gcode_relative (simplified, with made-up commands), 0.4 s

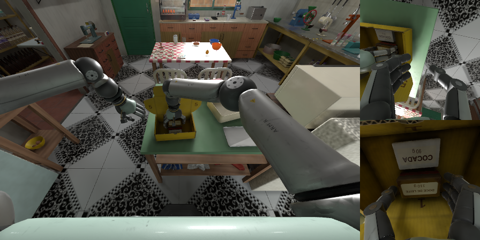R 641 35 48, 13 0 -99, -9 100 -1, 100, tips 0 -60 145, 23 57 147, 0 57 147, -23 57 147. L 569 232 175, 20 -20 -96, -8 97 -21, 40, tips 0 30 145, 23 -28 147, 0 -28 147, -23 -27 147. Base. Head 0 49. Camera 134 2 659, 66 0 -75, 0 -100 0

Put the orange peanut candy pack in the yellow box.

T1 G91 G1 X-0.5 Y0.1 Z6.5 A0.0 B0.0 C0.0 S103.6
T1 M100 (thumb) 0.0 1.2 0.1
T2 G91 G1 X0.0 Y0.0 Z0.0 A0.0 B0.0 C0.0 S40.5
